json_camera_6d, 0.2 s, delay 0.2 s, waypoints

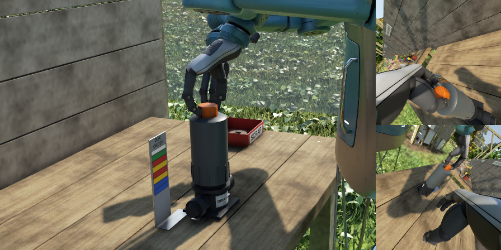R 73 -63 1321, 5 95 30, -41 29 -87, 69, tips 15 4 125, 21 88 125, 4 89 125. L 38 -39 1073, 5 95 30, 89 -17 43, 32, tips 17 -23 124, 20 -69 125, 4 -71 125. Base. Camera 509, -5 -95 -30
{"right": {"position": [0.073, -0.063, 1.321], "rotation": [0.911, 0.081, -0.405, -0.411, 0.287, -0.865], "gripper": 0.069, "thumb": [0.015, 0.004, 0.125], "index": [0.021, 0.088, 0.125], "middle": [0.004, 0.089, 0.125]}, "left": {"position": [0.038, -0.039, 1.073], "rotation": [-0.459, -0.244, 0.855, 0.887, -0.175, 0.427], "gripper": 0.032, "thumb": [0.017, -0.023, 0.124], "index": [0.020, -0.069, 0.125], "middle": [0.004, -0.071, 0.125]}, "base": [0.000, 0.000, 0.000]}

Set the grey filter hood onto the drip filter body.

{"right": {"position": [0.073, -0.063, 1.320], "rotation": [0.911, 0.081, -0.405, -0.410, 0.288, -0.865], "gripper": 0.069, "thumb": [0.014, 0.005, 0.125], "index": [0.021, 0.089, 0.125], "middle": [0.005, 0.089, 0.125]}, "left": {"position": [0.040, -0.040, 1.073], "rotation": [0.011, -0.299, 0.954, 0.999, -0.041, -0.025], "gripper": 0.018, "thumb": [0.018, -0.061, 0.109], "index": [0.021, -0.045, 0.116], "middle": [0.005, -0.056, 0.119]}, "base": [0.000, 0.000, -0.001]}
